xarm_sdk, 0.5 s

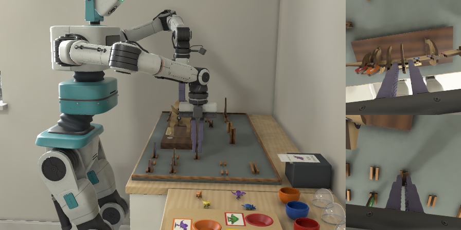R 503 -215 46, 0 -1 -100, 100 6 0, 8. L 412 80 181, 0 0 -100, 7 -100 0, 24. Base. Camera 612 -1636 466, -13 97 -20, 99 14 1
right.set_servo_cartesian([503.3, -214.6, 46.0, -179.9, 0.3, 93.6])
right.set_gripper_position(54)
left.set_servo_cartesian([412.5, 79.8, 181.0, 180.0, 0.0, 3.9])
left.set_gripper_position(157)
base.move(0.0, 0.0, 0.0)

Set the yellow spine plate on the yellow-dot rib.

right.set_servo_cartesian([503.6, -213.6, 60.3, -179.9, 0.3, 93.6])
right.set_gripper_position(0)
left.set_servo_cartesian([412.3, 80.3, 194.2, 179.9, 0.0, 3.9])
base.move(0.0, 0.1, 0.0)
